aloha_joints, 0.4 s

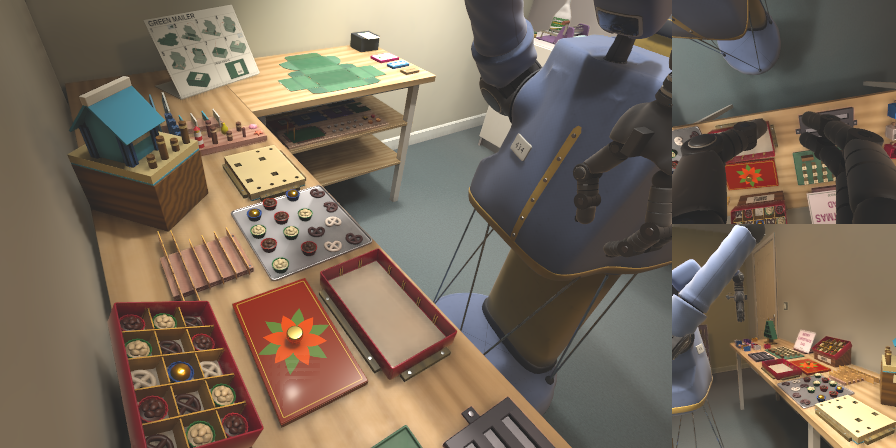R joints 141 -8 -84 105 -69 47 126, 350 326 332, 0 0 -100, 1 100 0, 44, tips 0 -34 177, 15 32 178, -15 32 178. Torso joints 498. Base. Camera 855 599 674, -26 -71 -65, -95 31 5
[2.465, -0.143, -1.458, 1.836, -1.208, 0.825, 2.203, 0.29, 0.000, -0.034, 0.177, 0.015, 0.032, 0.178, -0.015, 0.032, 0.178, 0.498, 0.000, 0.000, 0.000]

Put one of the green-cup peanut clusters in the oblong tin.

[2.397, 0.000, -1.539, 1.967, -1.205, 0.749, 2.198, 0.29, 0.000, -0.034, 0.177, 0.015, 0.033, 0.179, -0.015, 0.033, 0.179, 0.498, 0.000, 0.000, 0.000]
